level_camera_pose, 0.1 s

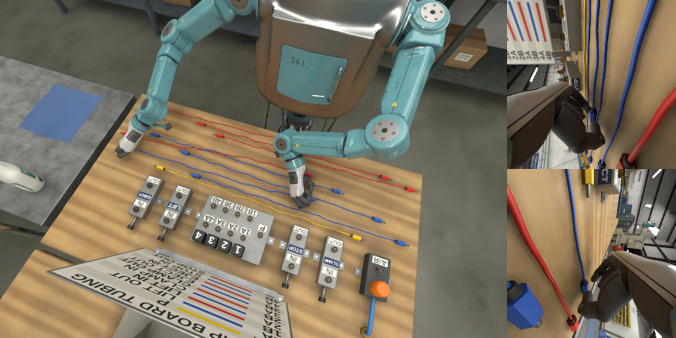R -493 791 459, -70 67 23, -31 0 -95, 12, tips 17 28 107, 18 66 108, 6 44 74. L 200 799 256, 71 67 -23, 31 0 95, 12, tips 17 -28 106, 18 -66 107, 6 -43 74. Base. Camera 806, 0 91 42, 100 0 0
R377698365430567523469500405012t500500500i500500500m500500500 L550700314571567477531500595012t500500500i500500500m500500500 B500500500

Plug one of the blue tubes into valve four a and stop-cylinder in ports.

R377699365430567523469500405013t500500499m500500501 L550700315571567477531500595012
